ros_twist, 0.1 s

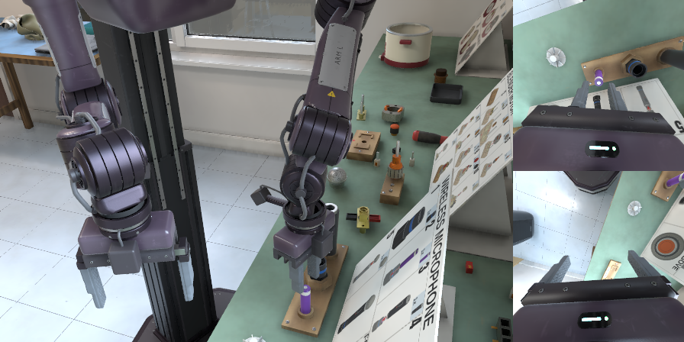R 392 -320 1010, 0 1 -100, 64 76 0, 110. L 441 -48 880, 0 0 -100, -10 100 0, 36. Base. Camera 867 -514 1491, -64 56 -52, 68 73 -6

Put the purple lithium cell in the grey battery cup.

right_twist: {linear: {x: 0.000, y: 0.000, z: 0.000}, angular: {x: 0.00, y: 0.00, z: 0.00}}
right_gripper: {position: 0.110}
left_twist: {linear: {x: -0.003, y: -0.002, z: -0.039}, angular: {x: 0.00, y: 0.00, z: 0.00}}
left_gripper: {position: 0.036}
cmd_vel: {linear: {x: 0.000, y: 0.000}, angular: {z: 0.00}}
